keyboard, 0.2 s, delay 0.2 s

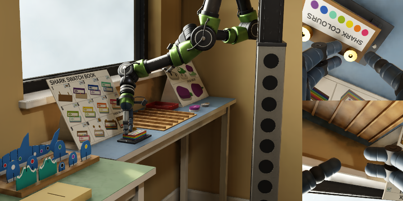R 63 269 2329, -52 85 -5, 21 7 -98, 27, tips 0 -22 129, 12 21 130, -12 22 130. L -97 463 1899, 1 100 0, -6 0 -100, 29, tips 0 24 145, 12 -22 146, -12 -22 147. Base. Camera 1270, 0 18 98, 100 0 0

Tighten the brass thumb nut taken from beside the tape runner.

L> r7 x1 index 0 1 0
